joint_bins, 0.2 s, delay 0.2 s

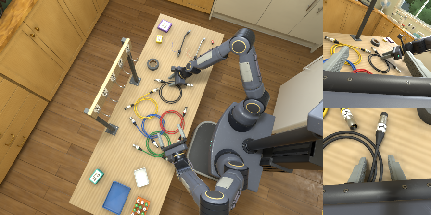R joints 13 39 1 108 50 3 88, 549 -228 18, 52 23 -83, 41 -91 0, 42. L joints 18 24 -1 137 107 65 30, 435 112 197, 65 -75 -7, -67 -62 41, 110. Torso joints 478. Base. Camera 403 282 1222, 11 -26 -96, -93 -37 -1

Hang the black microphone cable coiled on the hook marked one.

124 126 124 128 129 131 129 97 128 128 128 128 128 128 128 255 128 128 128 128
